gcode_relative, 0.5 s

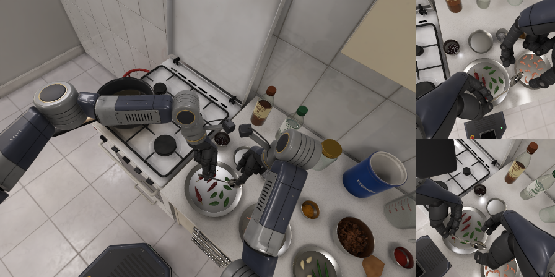R 589 -130 204, -53 8 -85, 81 34 -47, 45, tips 15 17 125, 23 77 126, 7 77 125, -10 40 66, -21 39 60. L 536 -52 165, -56 -50 -66, -74 -6 67, 0, tips 16 -39 124, 24 -54 125, 6 -51 125, -10 -43 56, -22 -42 51. Camera 322 -173 815, 42 27 -87, 65 -76 8

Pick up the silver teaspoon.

T1 G91 G1 X36.1 Y24.7 Z4.3 A5.1 B-5.6 C-11.7 S60.8
T1 M100 (thumb) -0.2 -6.6 0.0
T1 M100 (index) 0.0 6.2 0.0
T1 M100 (middle) 0.0 6.8 0.1
T2 G91 G1 X-11.2 Y10.9 Z5.2 A-0.8 B4.6 C4.2 S0.0
T2 M100 (thumb) -0.4 1.2 0.1
T2 M100 (middle) 0.5 -0.8 0.9
